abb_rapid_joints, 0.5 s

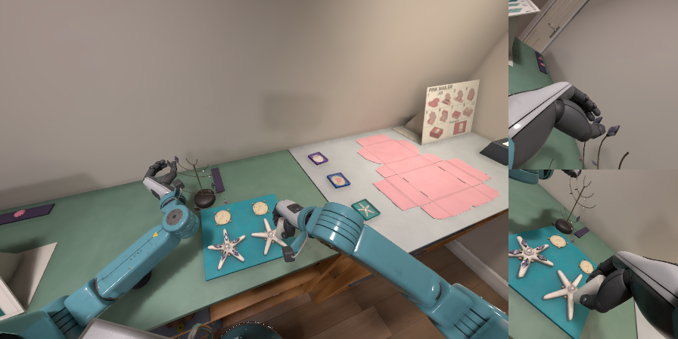R joints 42 25 -58 127 23 -86 43, 403 -22 104, 0 8 -100, 87 49 4, 21, tips 16 28 124, 22 64 126, 4 63 125. L joints 9 30 -26 118 -60 -82 167, 508 364 198, 99 16 0, 16 -99 0, 18, tips 15 -30 124, 21 -63 126, 4 -63 126. Torso joints 292. Base. Head 10 44. Camera 155 14 571, 71 13 -70, 18 -98 0
T_ROB_R: MoveAbsJ [42.2,25.4,-58.2,127.4,22.6,-86.1,43.5], vmax, fine, tool0;
T_ROB_R: g_MoveTo 20.6;
T_ROB_R: Set_thumb [15.9,27.6,124.4];
T_ROB_R: Set_index [21.8,63.8,125.6];
T_ROB_R: Set_middle [4.4,62.6,124.5];
T_ROB_L: MoveAbsJ [9.0,30.0,-25.9,118.1,-60.2,-82.3,166.7], vmax, fine, tool0;
T_ROB_L: g_MoveTo 17.6;
T_ROB_L: Set_thumb [14.7,-30.2,124.5];
T_ROB_L: Set_index [21.3,-62.8,125.8];
T_ROB_L: Set_middle [4.0,-62.8,125.6];
Set_torso [291.8];
Set_base [0.0,0.0,0.0];
Set_head [10.1,44.1];

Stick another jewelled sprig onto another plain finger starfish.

T_ROB_R: g_MoveTo 5.9;
T_ROB_R: Set_thumb [17.2,36.5,122.4];
T_ROB_R: Set_index [21.2,58.0,124.0];
T_ROB_R: Set_middle [3.9,61.7,124.7];
T_ROB_L: g_MoveTo 1.0;
T_ROB_L: Set_thumb [14.8,-38.4,124.6];
T_ROB_L: Set_index [21.3,-51.8,126.0];
T_ROB_L: Set_middle [4.0,-52.7,125.8];
Set_base [-0.1,0.1,0.0];
